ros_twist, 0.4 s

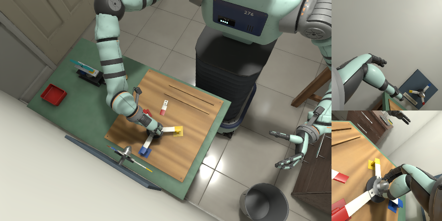R 569 -121 56, 0 0 -100, 13 99 0, 20, tips 10 22 104, 20 55 105, 5 54 105. L 473 283 178, 48 -87 12, -86 -49 -12, 81, tips 13 10 103, 18 -89 104, 3 -89 105. Base. Camera 722 124 867, -27 -27 -92, -48 87 -11

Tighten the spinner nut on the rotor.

right_twist: {linear: {x: 0.001, y: 0.002, z: 0.000}, angular: {x: -0.01, y: 0.02, z: -2.00}}
right_gripper: {position: 0.005}
right_thumb: {thumb_x: 0.000, thumb_y: 0.000, thumb_z: 0.000}
right_index: {index_x: 0.000, index_y: 0.000, index_z: 0.000}
right_middle: {middle_x: 0.000, middle_y: -0.002, middle_z: 0.000}
left_twist: {linear: {x: 0.000, y: -0.001, z: 0.000}, angular: {x: 0.00, y: 0.00, z: 0.00}}
left_gripper: {position: 0.081}
left_thumb: {thumb_x: 0.000, thumb_y: 0.000, thumb_z: 0.000}
left_index: {index_x: 0.000, index_y: 0.000, index_z: 0.000}
left_middle: {middle_x: 0.000, middle_y: 0.000, middle_z: 0.000}
cmd_vel: {linear: {x: 0.000, y: 0.000}, angular: {z: 0.000}}
